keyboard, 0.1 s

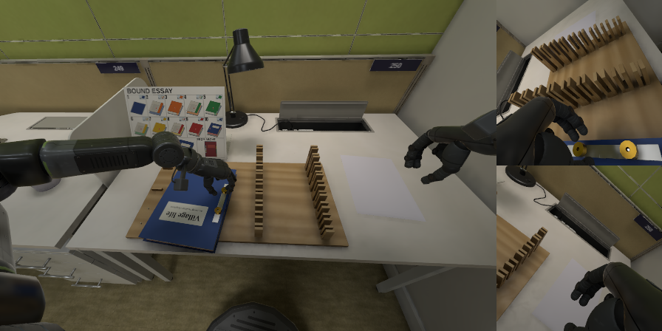R 365 295 263, 0 100 0, 5 0 100, 30, tips 15 25 124, 24 69 125, 7 69 126, -10 40 66, -21 39 59. L -99 475 349, 0 100 0, -95 0 -32, 28, tips 15 -25 125, 24 -68 125, 6 -68 126, -10 -41 66, -21 -39 60. Base. Head 13 40. Camera 560, -2 72 70, 100 2 0

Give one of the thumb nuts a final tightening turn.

L> d2 w5 q8
